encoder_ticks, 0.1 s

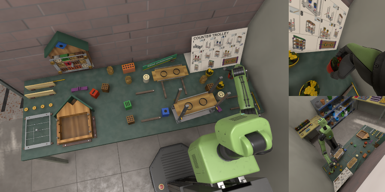R joints 21 30 71 -66 44, 562 -480 127, 0 -5 -100, 65 -76 4, 45, tips 15 14 124, 24 74 125, 7 74 125, -10 37 60. Torso joints 802. Base. Camera 35 300 1381, 37 -8 -92, -23 -97 -1
2292,2390,2853,1292,2552,45,15,14,124,24,74,125,7,74,125,-10,37,60,802,0,0,2048

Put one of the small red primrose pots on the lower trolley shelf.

2299,2392,2850,1287,2553,30,15,25,123,23,69,124,7,68,124,-10,37,60,802,0,0,2048
